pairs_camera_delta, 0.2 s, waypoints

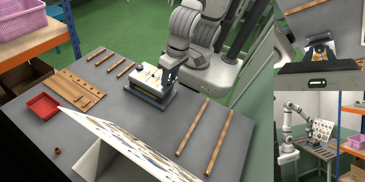R 119 -41 634, -5 67 74, -72 49 -49, 44. Camera 545, 6 -67 -74

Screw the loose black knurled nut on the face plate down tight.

position x=+0 y=-20 z=-19 rotation rx=-0.1 ry=-0.2 rz=-0.2 grip=+40
